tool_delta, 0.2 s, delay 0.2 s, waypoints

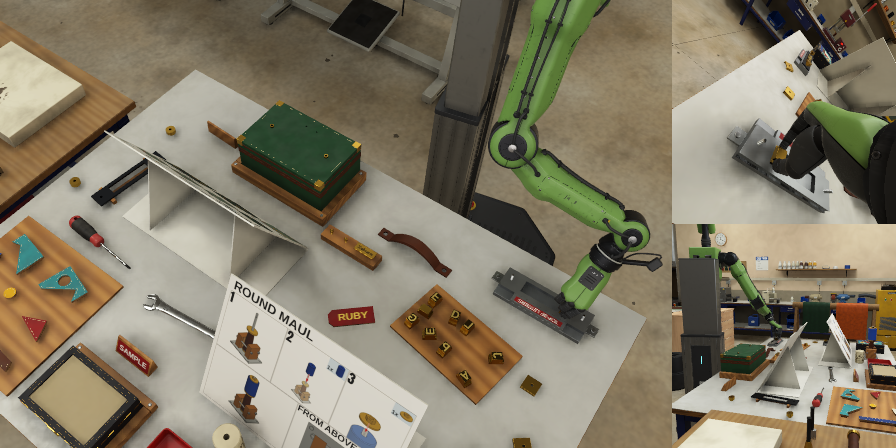R 479 1292 705, -14 98 15, -62 3 -78, 9, tips 15 29 124, 16 61 126, 7 45 62, -10 43 55. Base. Camera 2150, -1 81 58, 100 1 0

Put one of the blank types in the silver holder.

R500500501499500500505t500496500i499504500m500500500r500500500 B500500499
